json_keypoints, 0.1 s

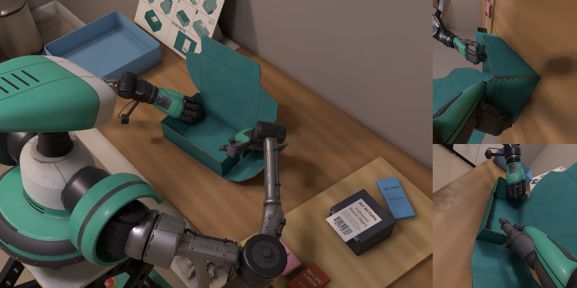R 506 -167 55, -2 -5 -100, 28 96 -6, 0, tips 65 96 80, 23 73 101, 6 76 107, -13 71 102, -31 63 88. L 542 116 36, 70 3 -71, -4 100 -1, 26, tips 15 -32 125, 21 -76 125, 4 -71 126, -13 -64 122, -28 -60 109. Base. Camera -132 -768 1157, 43 49 -76, 70 -72 -6
{"right": {"points": [508.2, -160.7, 174.6, 503.6, -176.8, 55.3, 509.2, -157.6, 54.2], "thumb": [64.6, 95.9, 79.7], "index": [22.7, 73.0, 100.9], "middle": [5.5, 76.2, 107.5], "ring": [-12.7, 70.6, 102.1], "little": [-31.2, 62.7, 88.1]}, "left": {"points": [458.0, 113.0, 121.6, 541.0, 139.3, 35.8, 543.0, 92.9, 36.2], "thumb": [15.2, -32.1, 124.7], "index": [20.7, -76.2, 125.2], "middle": [4.0, -70.8, 125.9], "ring": [-13.0, -64.5, 122.2], "little": [-28.0, -60.3, 109.4]}, "base": [0.0, 0.0, 0.000]}

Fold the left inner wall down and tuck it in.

{"right": {"points": [508.1, -160.2, 171.9, 502.9, -177.4, 52.8, 508.6, -158.2, 51.5], "thumb": [64.4, 96.3, 79.6], "index": [22.9, 73.0, 101.5], "middle": [5.3, 76.2, 108.1], "ring": [-12.8, 70.9, 102.5], "little": [-30.9, 63.1, 87.4]}, "left": {"points": [457.8, 113.5, 123.5, 541.2, 127.8, 37.6, 542.3, 105.2, 37.9], "thumb": [17.1, -53.1, 116.1], "index": [20.7, -64.1, 123.2], "middle": [4.0, -62.2, 122.9], "ring": [-12.1, -67.4, 121.3], "little": [-27.9, -69.3, 109.5]}, "base": [0.0, 0.1, 0.000]}
